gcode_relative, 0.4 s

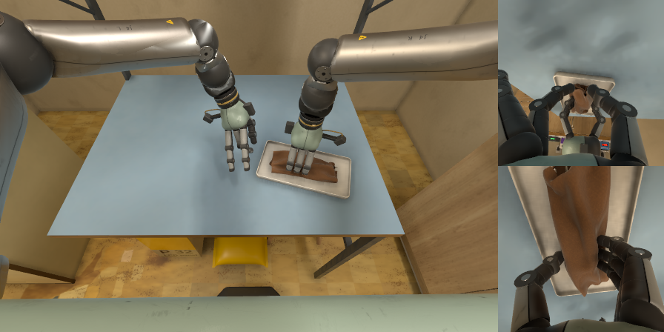R 527 -155 31, -6 1 -100, -95 30 6, 49, tips 0 -34 145, 23 32 147, 0 33 147, -23 33 147. L 558 -12 69, -17 -38 -91, 95 -29 -6, 19, tips 0 19 145, 23 -103 129, 0 -17 147, -23 -102 129. Base. Camera 128 -1 575, 57 -1 -82, -1 -100 0

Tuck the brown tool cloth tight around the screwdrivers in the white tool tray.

T1 G91 G1 X0.1 Y-0.5 Z5.4 A0.0 B0.0 C0.0 S43.2
T1 M100 (thumb) 0.0 2.2 0.2
T1 M100 (index) 0.0 -1.6 -0.4
T1 M100 (middle) 0.0 -2.3 0.1
T1 M100 (ring) 0.0 -1.4 0.0
